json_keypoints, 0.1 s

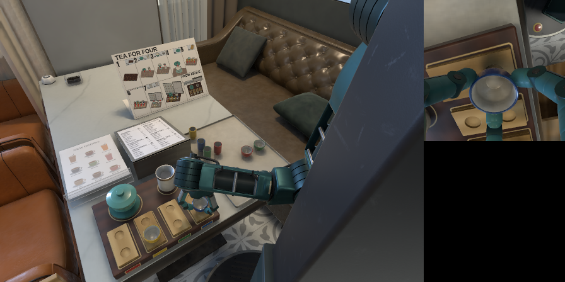R 131 269 82, 0 0 -100, -100 9 0, 41, tips 0 -30 152, 25 14 152, -25 14 152. Base. Camera -259 191 726, 72 8 -69, 13 -99 2
{"arm": {"points": [131.0, 268.6, 201.9, 161.4, 266.0, 81.8, 100.1, 271.3, 81.9], "thumb": [0.0, -29.5, 151.8], "index": [24.9, 14.3, 151.8], "middle": [-25.1, 14.5, 152.0]}, "base": [0.0, 0.0, 0.000]}

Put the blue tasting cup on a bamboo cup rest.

{"arm": {"points": [131.0, 268.6, 194.3, 153.9, 266.7, 74.2, 107.5, 270.7, 74.4], "thumb": [0.0, -22.1, 149.5], "index": [14.8, 8.9, 148.3], "middle": [-14.9, 9.0, 148.5]}}
